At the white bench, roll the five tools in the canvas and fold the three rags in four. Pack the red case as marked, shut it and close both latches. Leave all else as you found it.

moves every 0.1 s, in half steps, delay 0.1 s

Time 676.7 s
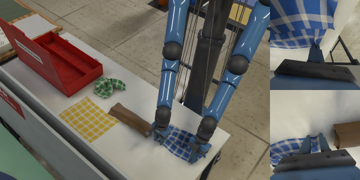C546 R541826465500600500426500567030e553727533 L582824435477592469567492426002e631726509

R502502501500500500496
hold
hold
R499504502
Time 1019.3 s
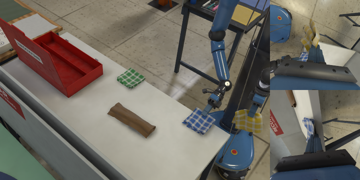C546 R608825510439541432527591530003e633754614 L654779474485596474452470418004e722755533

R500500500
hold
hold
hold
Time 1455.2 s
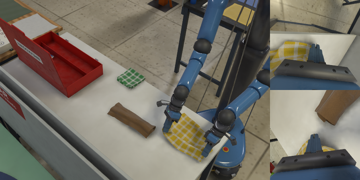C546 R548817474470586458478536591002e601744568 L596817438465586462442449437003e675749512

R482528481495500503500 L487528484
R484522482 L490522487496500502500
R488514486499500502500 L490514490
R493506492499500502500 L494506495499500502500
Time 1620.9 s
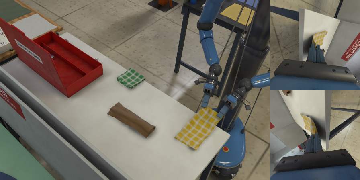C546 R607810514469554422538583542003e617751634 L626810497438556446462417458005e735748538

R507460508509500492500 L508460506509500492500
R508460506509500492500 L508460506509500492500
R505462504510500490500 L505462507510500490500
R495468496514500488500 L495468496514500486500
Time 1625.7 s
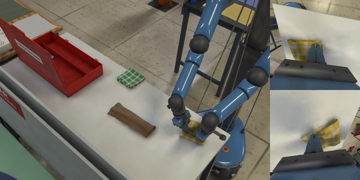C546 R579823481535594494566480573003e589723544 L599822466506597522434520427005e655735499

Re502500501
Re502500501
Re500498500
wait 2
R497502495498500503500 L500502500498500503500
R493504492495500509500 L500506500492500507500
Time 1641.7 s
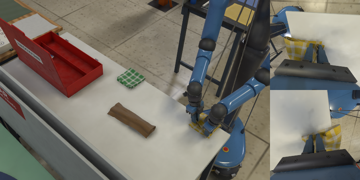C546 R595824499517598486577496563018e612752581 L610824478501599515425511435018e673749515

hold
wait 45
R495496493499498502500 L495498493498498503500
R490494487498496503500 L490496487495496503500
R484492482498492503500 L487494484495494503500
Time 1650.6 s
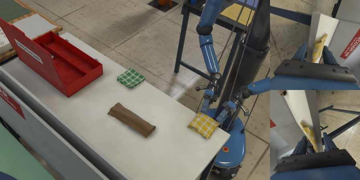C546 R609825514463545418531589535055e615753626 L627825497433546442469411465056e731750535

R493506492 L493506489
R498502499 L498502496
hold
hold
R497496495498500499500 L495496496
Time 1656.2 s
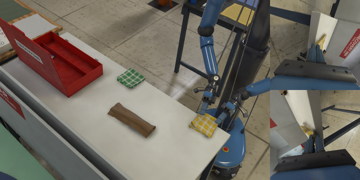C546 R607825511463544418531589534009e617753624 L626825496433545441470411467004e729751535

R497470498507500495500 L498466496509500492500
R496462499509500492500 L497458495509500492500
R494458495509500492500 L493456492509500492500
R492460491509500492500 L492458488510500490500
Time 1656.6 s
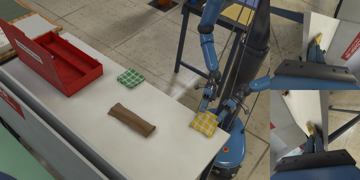C546 R606817510465551421536585539009e617753628 L625817495436553444465415461004e733749538

R489462488510500490500 L490460487510500490500
R489462488510500490500 L489460488510500490500
R489460488512500492500 L489460488512500489500
R489460488512500492500 L489460488512500489500
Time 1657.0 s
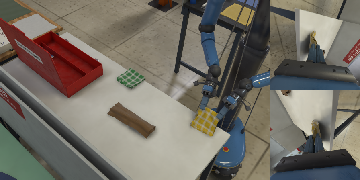C546 R604808508469559425542579545009e619752629 L623808493440562449459421454004e733749541

R490462490510500490500 L489460488510500490500
R490460490510500490500 L490460490510500490500
R493458489510500490500 L492458491510500490500
R493458492509500492500 L493458492509500492500
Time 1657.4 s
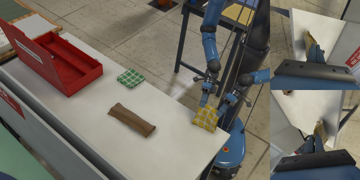C546 R601799506474567431547572552009e621753626 L621799490445570455453429448004e729750543

R494458495508500493500 L495458493509500492500
R495456493508500493500 L495456493507500491500
R495456493509500492500 L495456493507500491500
R494458495509502492500 L495456493509500492500
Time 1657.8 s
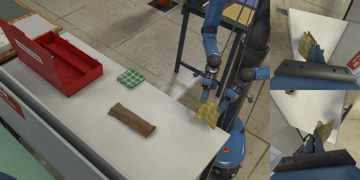C546 R600790504478573435551565556009e622754622 L620789489450576459448436444004e724752543

R495456493509502492500 L495456493509500492500
R495456493508500493500 L495456493508498493500
R494456495505500497500 L495454493
R495456496 L495454496501500498500
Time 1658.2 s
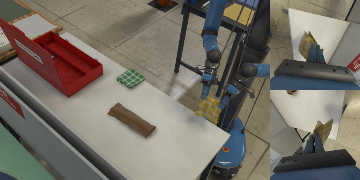C546 R599780503482578440555559560009e622755615 L618779487454581464446442439004e716754541

R497456498 L497456498
R497458498 L498460499
R497466498 L497466498
R498476499 L497476498
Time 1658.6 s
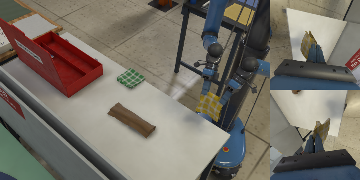C546 R599771502482578440555558560009e621755611 L618770487454581464445442440004e712754539

R498486499 L500488497501500498500
hold
R500500500
hold
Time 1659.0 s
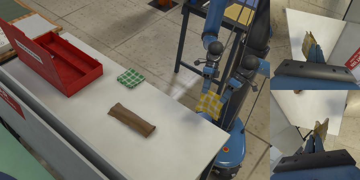C546 R598768502482578440555558560009e621755609 L617768486454582465445443439004e709755538

hold
hold
hold
hold
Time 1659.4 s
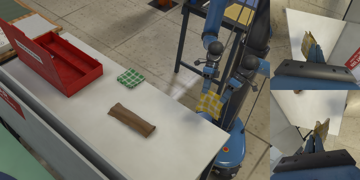C546 R598768502482578440555558560009e621755609 L618768486454582464445443439004e709755538

hold
hold
hold
hold
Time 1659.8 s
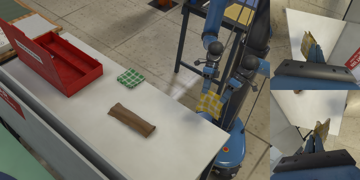C546 R598768502482578440555558560009e621755609 L617768486454582464445443439004e709755538

hold
hold
hold
hold
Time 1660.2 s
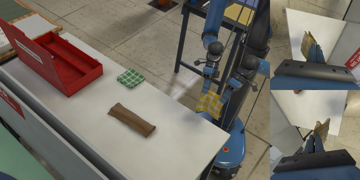C546 R598768502482578440555558560009e621755609 L617768486454582464445443439004e709755538

hold
B501497500
B501493500
B502488500
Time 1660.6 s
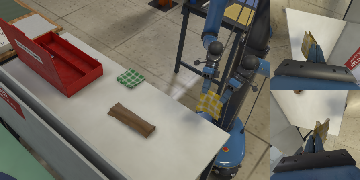C546 R598768502482578440555558560009e620755609 L617768486454581465445443439004e709755538

B503483500
L496498505 B504479500
B504475499
B505471499
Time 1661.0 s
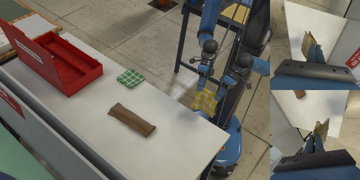C546 R591768507482578440555558560009e614755613 L610768491454582464445443439004e703755542

B506467500
B507463500
B507459499
B508456499
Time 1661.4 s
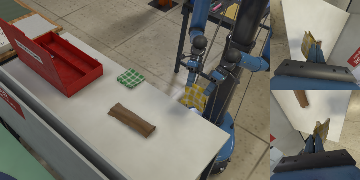C546 R578768515482578440555558560009e602755621 L597768500454581465445443439004e690755550

B508453500
B509449500
B509446499
B510444499
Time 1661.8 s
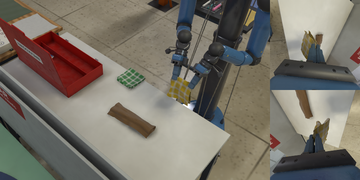C546 R559768527482578440555558560009e584755633 L578768512454582465445443439004e672755561

B510442499
B511439499
B511438499
B512436499
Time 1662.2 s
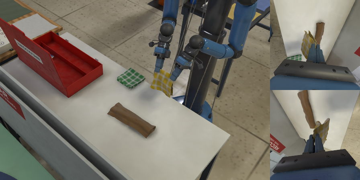C546 R536768542482578440555558560009e562755647 L555768527454582465445443440004e650755575

B512434499
B512433499
B511433499
B512432499
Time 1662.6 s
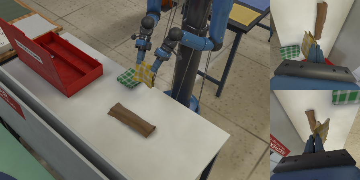C546 R510768559482578441556558559009e537755663 L529768543454582465444443440004e625755591

B512432499
B512432499
B512432499
B512433500
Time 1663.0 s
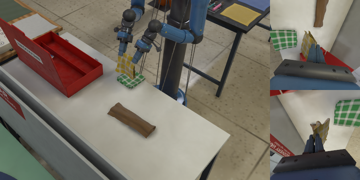C546 R484768576482578441556558559009e511755681 L503768560454582465444443440004e598755608

B512435500
B511436499
B511437499
B511439499
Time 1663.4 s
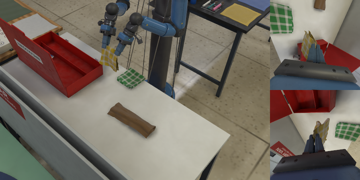C546 R458768593481578441556558559009e485755697 L477768577454582465444443440004e573755625

B510441499
B510443499
B510446499
B509449499
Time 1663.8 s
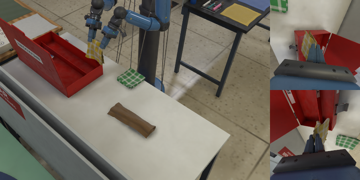C546 R436768608481578441556558559009e463755712 L455768592454582465444443440004e550755639

B508452500
B508455500
B507459499
B506462499
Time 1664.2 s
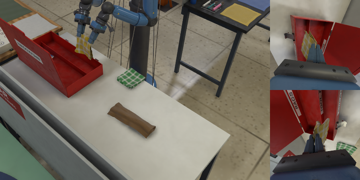C546 R418768620481578441556558559009e444755724 L437768604454582465444443440004e532755652

B506466500
B506470500
B505475500
B504479499
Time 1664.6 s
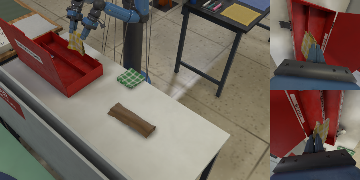C546 R405768628481578441556558559009e431755733 L424767612454582465444443441004e518755660

B503483499
B502487500
B501492500
B501496500
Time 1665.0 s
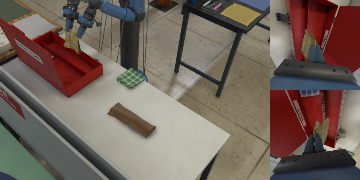C546 R399768632481578441556558559009e425755738 L418768616454582465444443441004e512755665

hold
hold
hold
hold
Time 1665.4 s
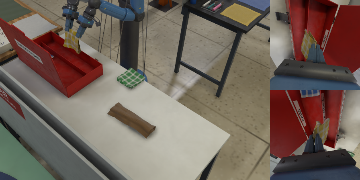C546 R399768632481578441556558559009e424755738 L418768616454582465444443440004e511755665

hold
hold
hold
hold
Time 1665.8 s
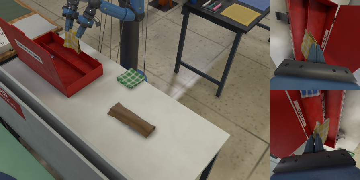C546 R399768632481578441556558559009e424755738 L418768616454582465444443441004e511755665

R489500491 L489500491
R477502484 L476500486
R465502480500498500500 L465502480
R456504475 L459502475500498500500
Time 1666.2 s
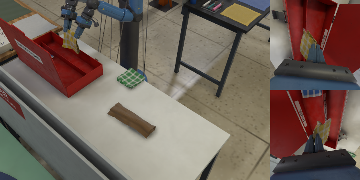C546 R396769630481578441556558559009e423755736 L414768614454582465444443440004e508755664

R454504474 L454502474
R457502473500498500500 L456502475499498502500
R457502473 L459502475
R457504473 L459502475
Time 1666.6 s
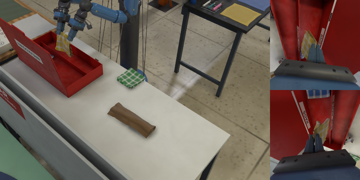C546 R385769624482578441555558560009e421755729 L404768608454581464445442440004e498755660

R456506475 L456506475
R456510475500500500500 L458510476
R456514478 L458514476
R456516478 L456516478501500498500
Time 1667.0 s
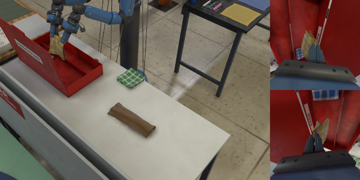C546 R376772618483579441555558560009e417754722 L395770602454581464445442440004e489754655

R459516478501500498500 L456514478
R458516479 L459514478
R456514478 L459516478
R459514478 L459516478501500498500
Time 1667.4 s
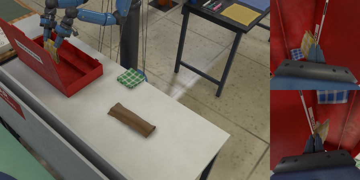C546 R366775613484579441556557561008e413753715 L385774597454582465444443440004e481753651

R461520479500500500500 L461520479
R465526480501500498500 L465524480
R468532482 L471532482501500498500
R474538484 L474538482
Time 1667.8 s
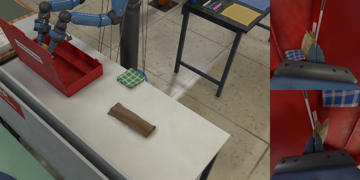C546 R357781608484580442556556561008e408750710 L376779592455582465444444439004e473750647

R477540484501500498500 L475540483503500500500
R477540484 L477538484
R482540488 L484540488
R489540491 L489540491
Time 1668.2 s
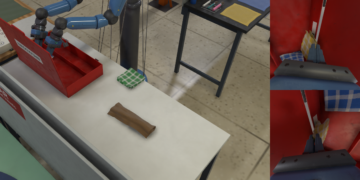C546 R352790604485580442556555562008e404748706 L371789588455583467444445438004e468748644

R494532495 L495532496
R498524499 L498524499
R500514500 L500512500
hold
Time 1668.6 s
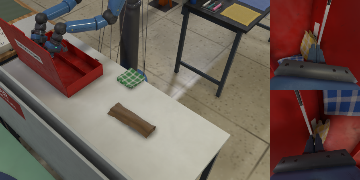C546 R351797603485580442556555562008e403747704 L370796587456583467444445438004e467747644

hold
L500500500
hold
hold
hold
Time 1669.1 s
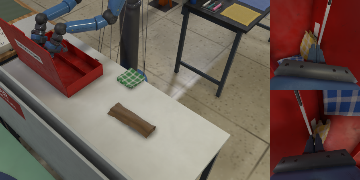C546 R351797603485580442556555562008e403747704 L370796587455583466444445438004e467747644

R505504504 L505504504
R509510507499500502500 L508512506
R514516511 L512516510497498500500
R516518515 L516518515
R518516517 L518518519501500498500
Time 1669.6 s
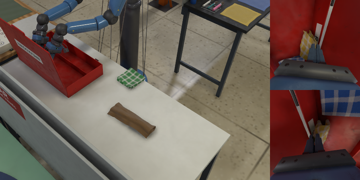C546 R353799605485580442556556562008e405748706 L371798589456583465444444439004e469748645

R518516519501500498500 L518516519
R518516519504500498500 L519518521502500497500
R518518519504500498500 L519518518505500497500
R516520518504500495500 L518520517505500497500
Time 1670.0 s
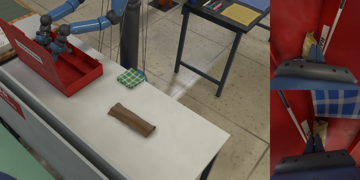C546 R356803609485581443556554562008e407750710 L375802593457583466443445438004e473750647

R515522517505500494500 L515522517504500495500
R515522517505500497500 L513520516505500494500
R513518516505500497500 L513518516507500495500
R511514512504500495500 L510516513505500497500
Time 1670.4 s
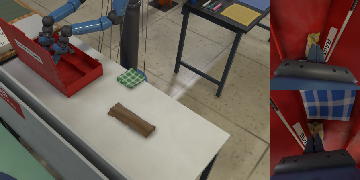C546 R360808613488583446558550564008e409751712 L378807596459586469442450436004e474750648

R508512509502500497500 L508512509
L505506504501500498500
hold
hold
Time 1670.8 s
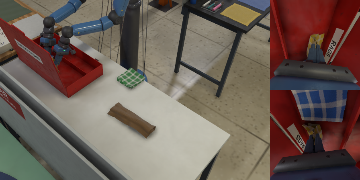C546 R362811615490585448559548565008e409751713 L380809599461587471441452435004e475751649

hold
R506500505 L505500507499500502500
R511500512499502502500 L511500512
R515500517496502505500 L518498517498500503500
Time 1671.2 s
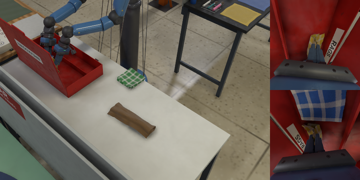C546 R362811615489585448559548565008e410752713 L381810599461587471441452435004e476751649

R516500518495500503500 L519498521496500505500
R519500521496500502500 L518500522496500505500
R519500521498500503500 L519502521498500503500
R518504519498500503500 L519504521
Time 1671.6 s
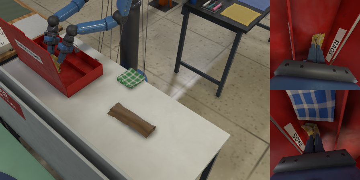C546 R367811620487582445558551563008e415754721 L386810604458585469443448437004e484753654

R518504519 L518504519499500502500
R518502519499500502500 L518502519
R516502518 L516502518
R513502516 L513502516
